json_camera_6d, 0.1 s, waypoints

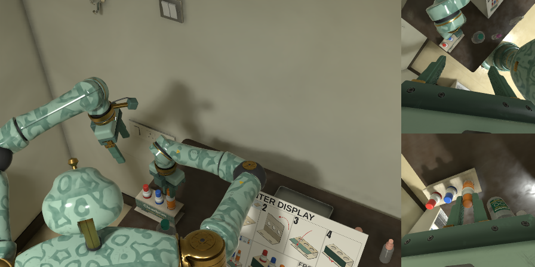R -102 190 1900, 4 68 73, 78 44 -44, 18. L -218 36 1632, 30 66 69, -4 73 -68, 84. Base. Camera 1650, -4 -68 -73
{"right": {"position": [-0.102, 0.190, 1.900], "rotation": [0.624, -0.588, 0.514, 0.780, 0.440, -0.445], "gripper": 0.018}, "left": {"position": [-0.218, 0.036, 1.632], "rotation": [0.953, -0.177, -0.246, -0.040, 0.730, -0.682], "gripper": 0.084}, "base": [0.000, 0.000, 0.000]}

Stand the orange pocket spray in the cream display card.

{"right": {"position": [-0.100, 0.208, 1.920], "rotation": [0.628, -0.588, 0.509, 0.777, 0.444, -0.446], "gripper": 0.009}, "left": {"position": [-0.218, 0.036, 1.631], "rotation": [0.952, -0.175, -0.253, -0.049, 0.725, -0.687], "gripper": 0.084}, "base": [0.000, 0.000, 0.001]}
